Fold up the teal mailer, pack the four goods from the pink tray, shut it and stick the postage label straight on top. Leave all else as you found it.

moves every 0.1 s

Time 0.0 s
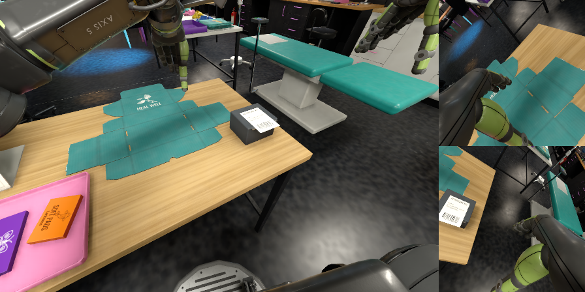C546 R583525335500600499477501597096t515488623i521606624m504606625r487607622l472604602e626529274 L477546362501600500523499403096t515512623i521394624m504394625r487393622l472396602e426522293 E487546

R499499499 L499499499
R499497499 L499497499
R499493499e500495500 L499493499e501494500
R499487498e501489499 L499487498e501488500
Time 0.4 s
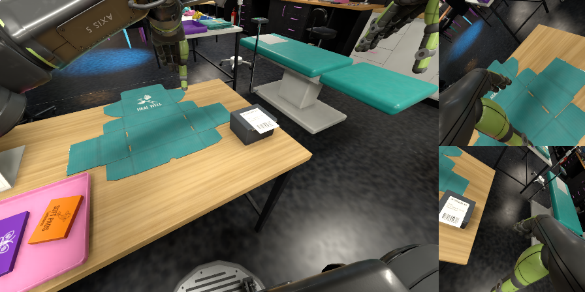C546 R583525335500600499477501597096t515488623i521606624m504606625r487607622l472604602e626529274 L477546362500600499523499403096t515512623i521394624m504394625r487393622l472396602e426522293 E487546

R499481498e501484499 L499482498e501483500
R499477498e500480501 L499478499e502480500
R499474499e499478501 L499474499e503477500
R499476499e500479500 L500476499e502478500
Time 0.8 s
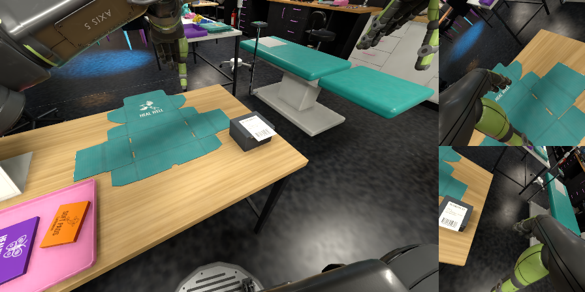C546 R582523335500600499477501597096t515488623i521606624m504606625r487607622l472604602e625529275 L477544362500600499523499403096t515512623i521394624m504394625r487393622l472396602e426522293 E487546

R499478499e500480500 L500477498e501479500
R500478499e500480500 L500478498e501479500
R500479498e501481499 L499480499e501480500
R499479498e501481499 L499479499e501480500
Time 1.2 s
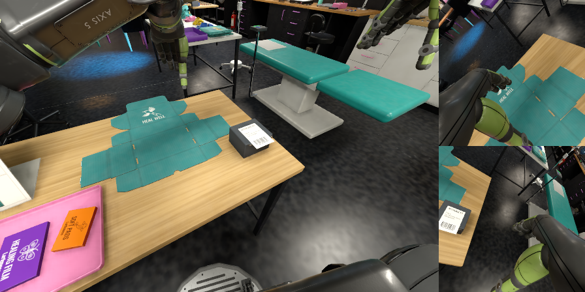C546 R583523335500600499477501597096t515488623i521606624m504606625r487607622l472604602e625529275 L477545362500600499523499403096t515512623i521394624m504394625r487393622l472396602e426522293 E487546

R499478499e500480500 L499478498e501480500
R499479499e500481500 L499479498e501480500
R499480498e501482500 L499481499e501481501
R499478498e501481500 L499478499e501480501
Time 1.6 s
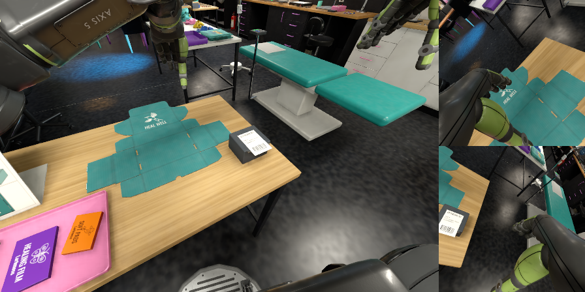C546 R583523335500600499477501597096t515488623i521606624m504606625r487607622l472604602e625529275 L477545362500600499523499403096t515512623i521394624m504394625r487393622l472396602e426522293 E487546

R499478499e501479500 L500477498e501479501
R499477499e500479499 L499477498e501478500
R499479498e500481500 L499480499e501479500
R499478498e500481500 L499479499e501480500
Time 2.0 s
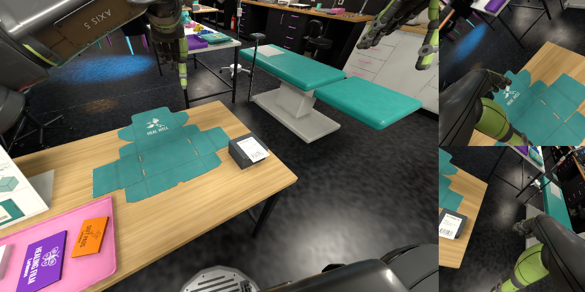C546 R583523335500600499477501597096t515488623i521606624m504606625r487607622l472604602e625529275 L477545362500600499523499403096t515512623i521394624m504394625r487393622l472396602e426522293 E487546

R499479498e501481500 L499479498e501480501
R499479498e501480499 L499479498e501480501
R499482499e502482499 L499482499e500481501
R499487499e502487499 L499487499e500486501
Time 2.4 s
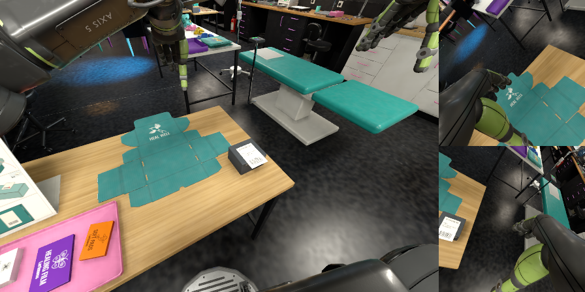C546 R583525335500600499477501597096t515488623i521606624m504606625r487607622l472604602e626530274 L477546362500600500523499403096t515512623i521394624m504394625r487393622l472396602e426523293 E487546

R499493498 Le500492500
L499498498
R499498498
hold
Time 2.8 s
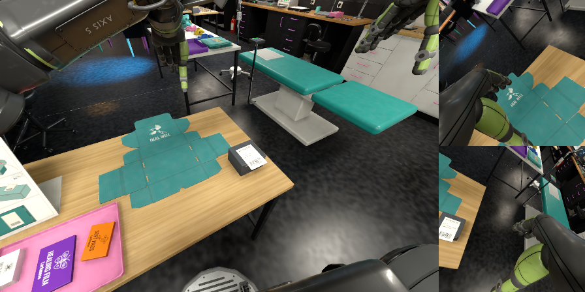C546 R583525335500600499477501597096t515488623i521606624m504606625r487607622l472604602e626530274 L477546362500600499523499403096t515512623i521394624m504394625r487393622l472396602e425522293 E487546

hold
hold
E511501
E537504
E571509
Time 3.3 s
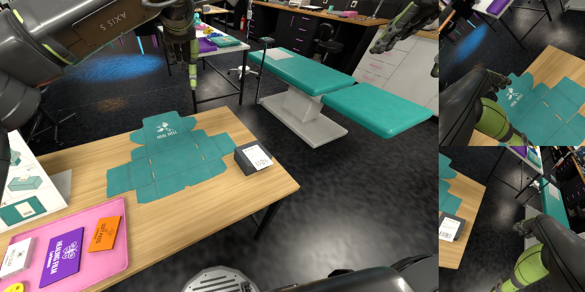C547 R591525328500600499485501599096t515488623i521606624m504606625r487607622l472604602e629529264 L488546364500600499515499401096t515512623i521394624m504394625r487393622l472396602e431522299 E492546

E603513
E623515
E628515
E615513
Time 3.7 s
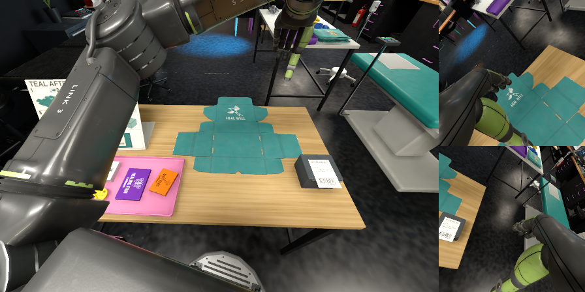C550 R624524282499600500529501596096t515488623i521606624m504606625r487607622l472604602e631528208 L547545358500600499471499404096t515512623i521394624m504394625r487393622l472396602e467521324 E517550

E587510
hold
hold
hold
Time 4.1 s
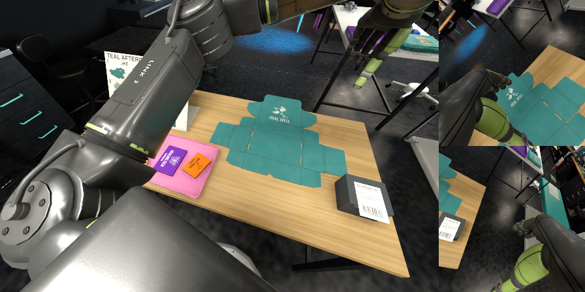C552 R634523245499600500556501583096t515488623i521606624m504606625r487607622l472604602e619528171 L582544340500600499444499417096t515512623i521394624m504394625r487393622l472396602e496520331 E534552

hold
hold
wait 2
B500500502
B500502513
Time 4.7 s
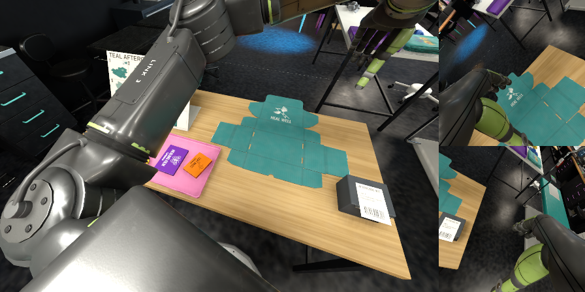C552 R634523244499600500556501583096t515488623i521606624m504606625r487607622l472604602e618528170 L583544340500600499444499417096t515512623i521394624m504394625r487393622l472396602e497520331 E534552

B499506531
B498509547
B498510558
B498511561
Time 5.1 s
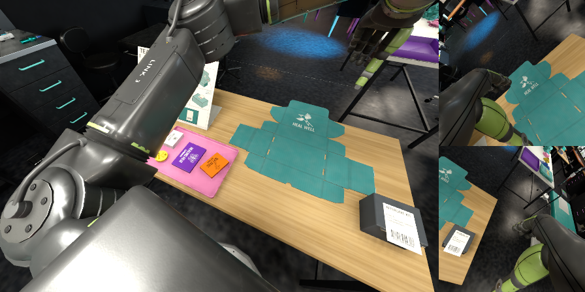C552 R634523244499600500556501583096t515488623i521606624m504606625r487607622l472604602e617527168 L582544340500600499444499417096t515512623i521394624m504394625r487393622l472396602e499520331 E534552

L499499499 B498511557
B499508545
B499505529
hold
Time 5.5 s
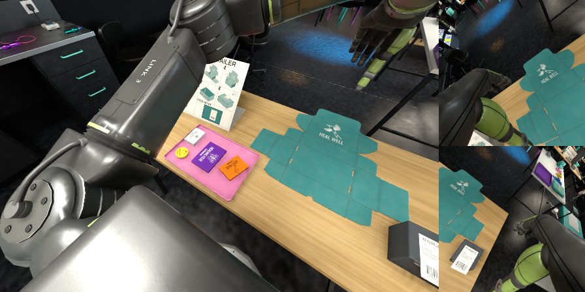C552 R634523244499600499556501583096t515488623i521606624m504606625r487607622l472604602e619528170 L583544339500600499444499417096t515512623i521394624m504394625r487393622l472396602e498520330 E534552

hold
hold
hold
hold
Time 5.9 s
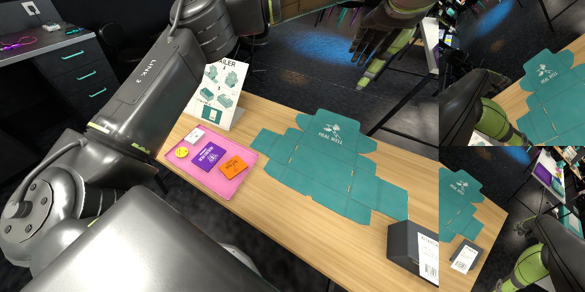C552 R634523244499600500556501583096t515488623i521606624m504606625r487607622l472604602e618528171 L583544340500600499444499417096t515512623i521394624m504394625r487393622l472396602e496520331 E534552

hold
hold
hold
hold
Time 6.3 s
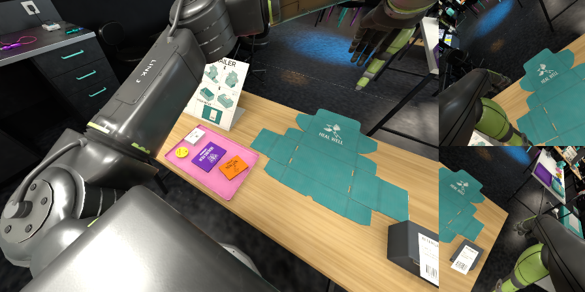C552 R634523244499600500556501583096t515488623i521606624m504606625r487607622l472604602e618528171 L583544340500600499444499417096t515512623i521394624m504394625r487393622l472396602e496520331 E534552

hold
L499500499499500499500
L501502497497501498500
L504504493495502496500
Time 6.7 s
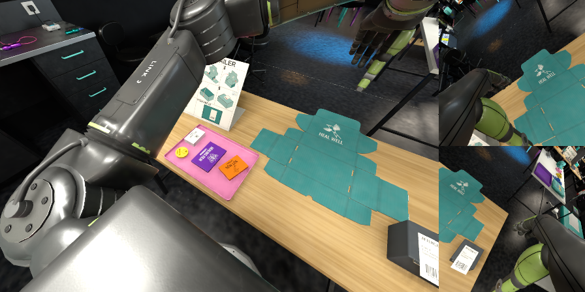C552 R634523244499600500556501583096t515488623i521606624m504606625r487607622l472604602e618528171 L584545339502600496443498418096t515512623i521394624m504394625r487393622l472396602e496521331 E534552

L508506489493502494500e499504502
L510508486491502492500e498504503
L512509482488502490500e497507504
L513510477484502489500e497510505
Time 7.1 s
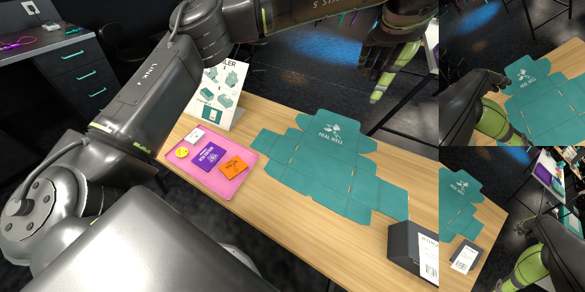C552 R634523244499600500556501583096t515488623i521606624m504606625r487607622l472604602e618527171 L590549331514597481440493420096t515512623i521394624m504394625r487393622l472396602e495523333 E534552

L514510473481502488500e497511506
L515508470478502487500e495514507
R498499500 L514505467474501486500e495515507
L513501464470500485500e495515507
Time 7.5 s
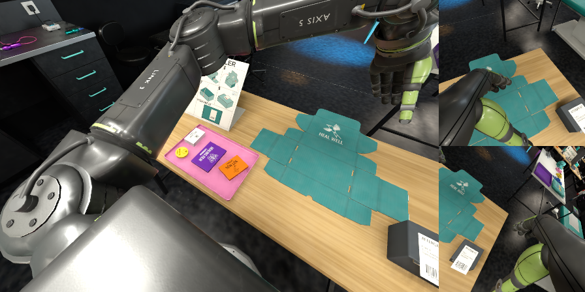C552 R634523244499600500556501583096t515488623i521606624m504606625r487607622l472604602e618527171 L597552316531580449435478427096t515512623i521394624m504394625r487393622l472396602e493528335 E534552

L511496462467499485500e493518508
L509490464464497486500e492520508
L506485467460496487500e493518507
L504480472456495488500e491520507
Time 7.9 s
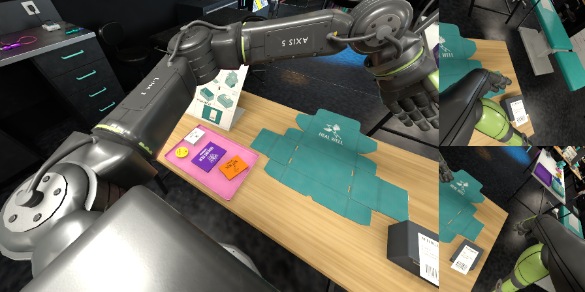C552 R634523244499600500556501583096t515488623i521606624m504606625r487607622l472604602e618527171 L602545300546534418432454443096t515512623i521394624m504394625r487393622l472396602e490536339 E534552

L501476479453493490500e490523507
L498472488449491492500e489525507
L495468497442491494500e488526506
L492467509435491497500e489526505
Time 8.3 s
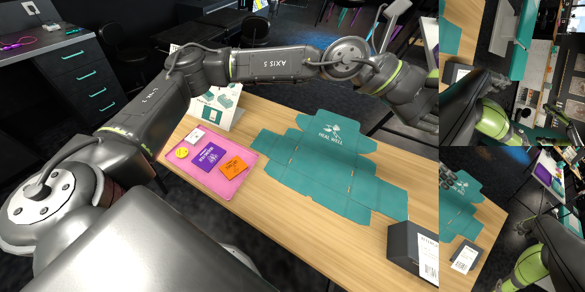C552 R634523244499600500556501583096t515488623i521606624m504606625r487607622l472604602e618528171 L602531297557462428431430482096t515512623i521394624m504394625r487393622l472396602e485545342 E534552

L489471520430491501500e487530504
L487478531427493503500
L485491540425494504500
L484505546425494505500
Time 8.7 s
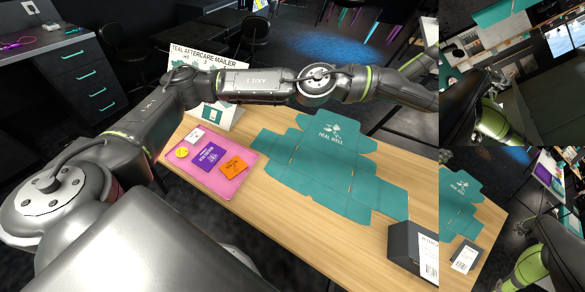C552 R634523244499600500556501583096t515488623i521606624m504606625r487607622l472604602e619528171 L598522315565425505433445550096t515512623i521394624m504394625r487393622l472396602e479557343 E534552

L482520547426494505500e485529499
L480534545427494504500e484529498
L477545539429493504500e484527497
L474554532432491504500e484525496
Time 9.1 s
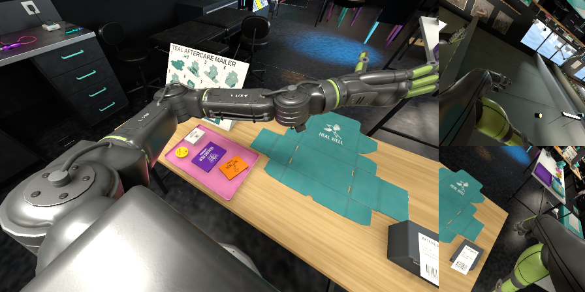C552 R634523244499600500556501583096t515488623i521606624m504606625r487607622l472604602e619527171 L589541336565476572428511568096t515512623i521394624m504394625r487393622l472396602e472568343 E534552

L472561523436489504500e485522495
L469564514439487504500e484520495
L466564505443485505500e485519494
L464562498448483506500e486518494
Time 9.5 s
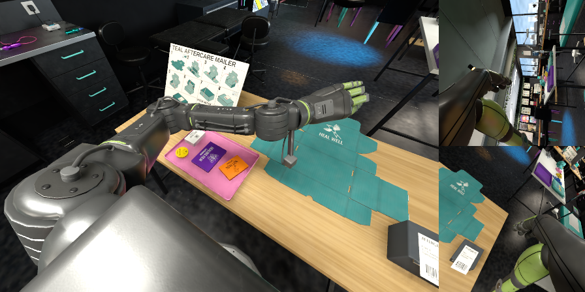C552 R634523244499600500556501583096t515488623i521606624m504606625r487607622l472604602e619528171 L575572341548549573416550522096t515512623i521394624m504394625r487393622l472396602e464578340 E534552

L462558492453482506500e487515494
L461553486458482507500e487513495
L460547483463482508500e488512494
L462540481468482508500e491510494
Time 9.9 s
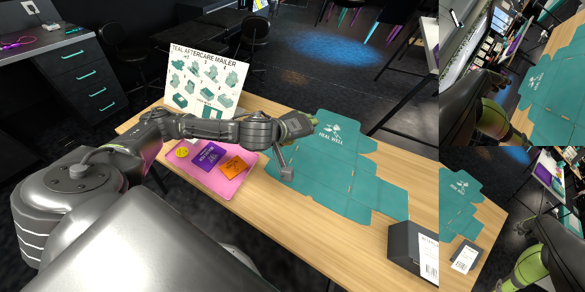C552 R634523244499600500556501583096t515488623i521606624m504606625r487607622l472604602e619528171 L559594334528585544412541475096t515512623i521394624m504394625r487393622l472396602e458584338 E534552

L463534481472483509500e491508495
L465529482477484509500e491507496
L469523483481486508500e493506496
L473518485485488507500e494505497
